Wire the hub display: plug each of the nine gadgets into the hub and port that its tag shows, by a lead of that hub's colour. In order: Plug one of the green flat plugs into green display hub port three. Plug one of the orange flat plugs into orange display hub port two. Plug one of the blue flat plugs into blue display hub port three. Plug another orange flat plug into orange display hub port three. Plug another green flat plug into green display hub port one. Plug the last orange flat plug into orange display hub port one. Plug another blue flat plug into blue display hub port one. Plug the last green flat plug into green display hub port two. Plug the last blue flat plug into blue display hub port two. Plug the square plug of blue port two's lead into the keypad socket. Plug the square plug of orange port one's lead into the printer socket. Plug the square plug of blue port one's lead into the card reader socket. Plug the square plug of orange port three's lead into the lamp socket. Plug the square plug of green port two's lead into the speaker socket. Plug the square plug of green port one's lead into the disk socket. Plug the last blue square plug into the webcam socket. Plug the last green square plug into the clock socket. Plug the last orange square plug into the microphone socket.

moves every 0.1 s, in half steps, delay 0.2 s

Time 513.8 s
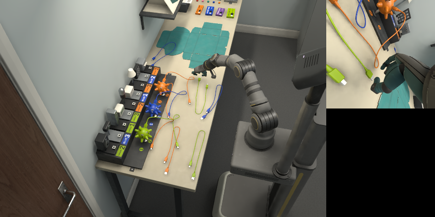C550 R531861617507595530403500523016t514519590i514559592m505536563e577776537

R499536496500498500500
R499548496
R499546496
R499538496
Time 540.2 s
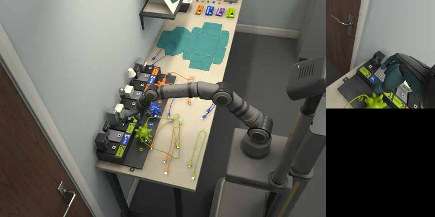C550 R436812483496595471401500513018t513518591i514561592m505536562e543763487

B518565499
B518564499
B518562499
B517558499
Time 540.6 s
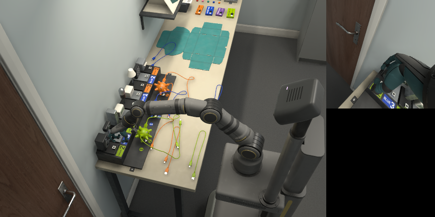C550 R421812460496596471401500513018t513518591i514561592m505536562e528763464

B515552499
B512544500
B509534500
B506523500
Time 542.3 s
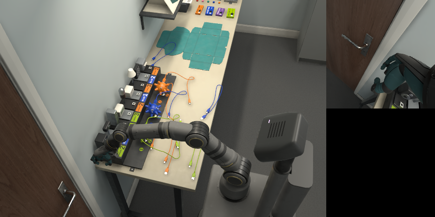C550 R408812434496596471403503523015t513520590i514558591m505536562e513758432

R592498532495578476500
R588498530495580476500i500501500
R588500530497586475500
R588500530496590474500
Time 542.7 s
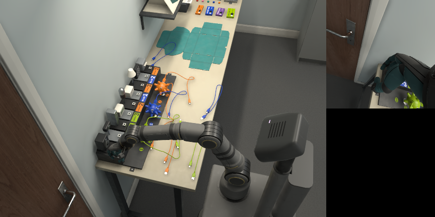C550 R424812439495595470420514559015t514520591i514559592m505536562e524750424

R591500530496596471500
R591500530495600469500
R591500530495602469500
R591504530494604468500
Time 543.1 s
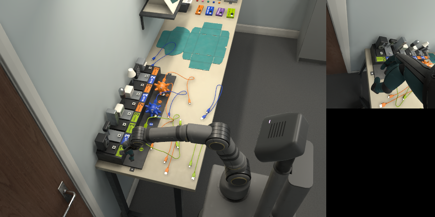C550 R437812443493595470458525587016t514520590i514559591m505536562e530747421

R591510530494604468500
R587518528494604468500
R580534526492604469500
R572550524492604469500
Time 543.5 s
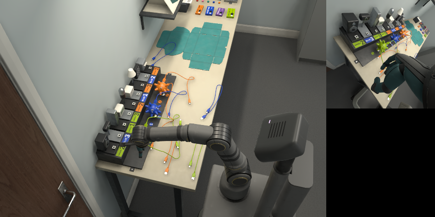C550 R452813448492595470515531594016t514520590i514559591m505536562e530747420

R561568520491604467500
R552580517491602467500
R542590514489602468500
R537598513489602468500
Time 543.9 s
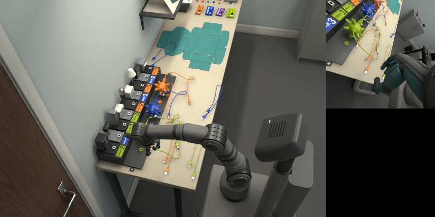C550 R464819451491595471567528569016t514520590i514559591m505536562e525749421

R535608511489602468500
R534616513490602470500
R533620511490594473500
R530618510492584476500
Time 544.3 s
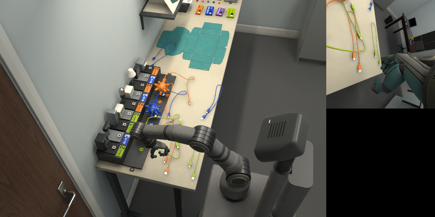C550 R470834453490595470597516521016t514520590i514559591m505536562e514756425

R523604508493560483500
R516586505495538489500
R508560504
R504538502499508498500
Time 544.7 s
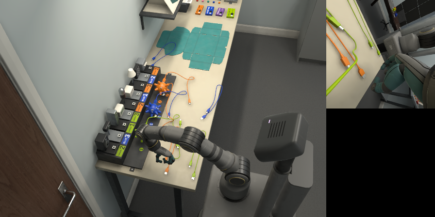C550 R475853454490595470596502474016t514520590i514559591m505536562e505766431

hold
hold
R500502500
hold
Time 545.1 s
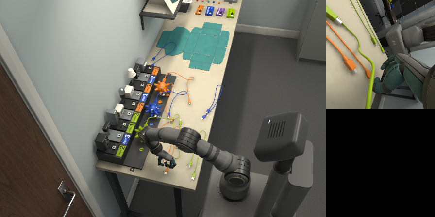C550 R476861455489595470594500466016t514520590i514559591m505536562e503770433

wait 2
R498518501508494497500
R497536502512490496500
R497548502512490496500
R497546502509494499500
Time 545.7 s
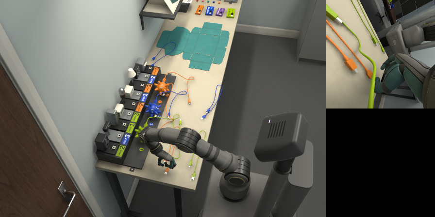C550 R476862455490595471594500466016t514520590i514559591m505536562e502770433

R500536503
R500526503
R501516502
R500508500t500503500i500497500
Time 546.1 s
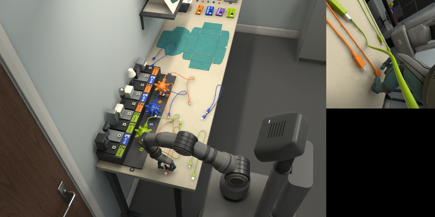C550 R475869455492597476595500470016t514520590i514559591m505536562e499774432

R500504500t501505500i501495500
hold
Ri500496501
Ri500496501
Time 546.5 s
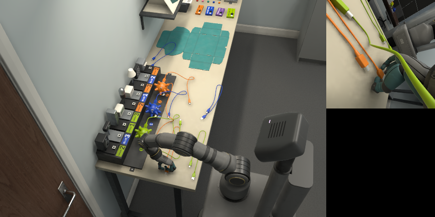C550 R475870455492597476595500470013t514522590i514557591m505536562e499775432

Rt500502500i500496501
Rt500502500i500496501
Ri500498501
Rt500502499i500497499m500500499
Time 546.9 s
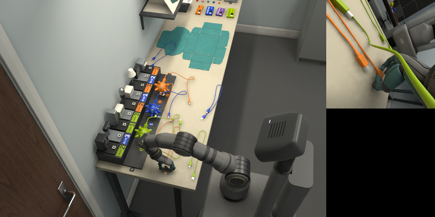C550 R475870455492597476595500470007t515525590i515552591m505536562e499775432

Rt501507497i501494497m500500497
Rt501510495i502491495
R498498501m500500497
R500492503t501510496i502490496m500500497
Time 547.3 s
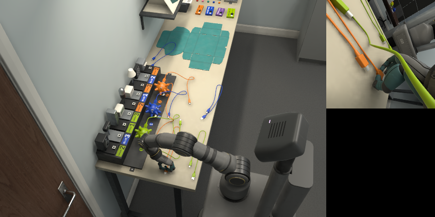C550 R475871455492597476595500470005t514526590i515551590m505536561e499775432

R500480503
R501466502t501507497i501493497m500500497
R500446500t501504498i500496498
R500430500m500500497
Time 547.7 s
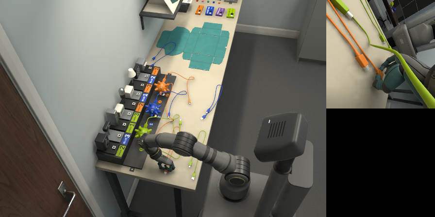C550 R475870455492597476595500470005t515526590i516551591m505537558e499774432

R500430500
R500442500m500501498
R501464502
hold
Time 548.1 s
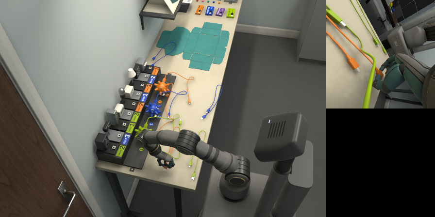C550 R475860455492597476595501470005t515526590i515551591m505537554e502769431

R500492500
hold
R500498500
hold
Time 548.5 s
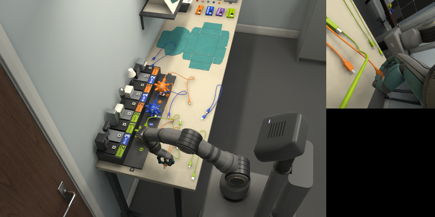C550 R475856455492597476595500470006t515526590i515551591m505538553e504767430

hold
R493490480
R487480458500496500500
R478464429500478500500
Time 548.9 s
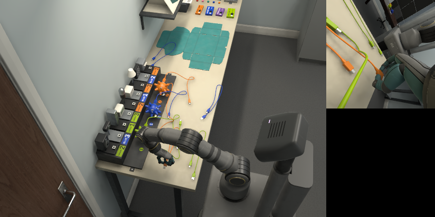C550 R475856455492597476595500470006t515526590i515551591m505538553e504767430

R473452411500454500500
R473446408500430500500
R476442413499414498500
R481440427499406498500
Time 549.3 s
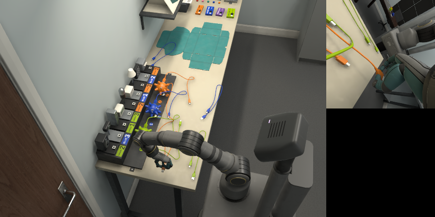C550 R472852447494597475598501479006t515526590i515551591m505538553e505764426

R486436436500402500500t500504499m500500499
R488436447500400500500t500505498i501494497
R492434451500400500500t500506498i501493497
R494434458502400499500t500508497i501492496
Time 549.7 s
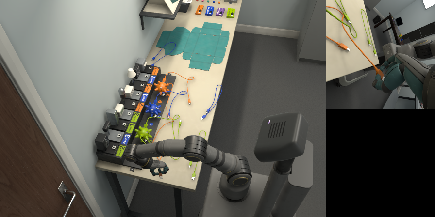C550 R469842434507597475596500527006t515526590i515551591m505538553e509760417

R496434461502400499500t501509496i502491495
R497436462500400500500t501510495
R500436463500400500500t501511495i502490494
R499436464500400500500t501512495i502489494
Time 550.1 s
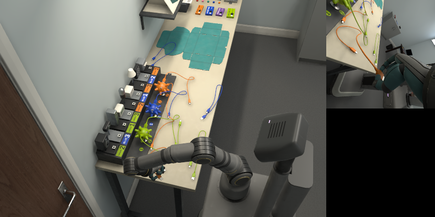C550 R469832427518597483568500573006t515526590i515550591m505537552e516755411

R501436464500400500500i501489494
R500436466500400500500
R501436464500400500500
R501434464502400499500
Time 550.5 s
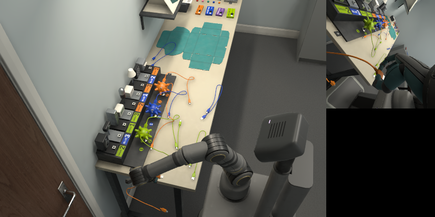C550 R469822421524597495520500598005t515527590i518550591m505537552e527749410

R501434464502400499500
R501432464500402500500
R503430463500402500500
R503426463500400500500
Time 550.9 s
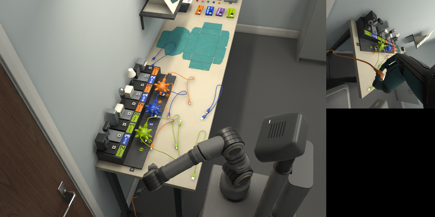C550 R469812416524597508466500594005t515526591i515550592m505537552e540744413

R503424460500400500500
R504418458500400500500
R504416458500404500500
R503424463500418500500t501510495i502490494
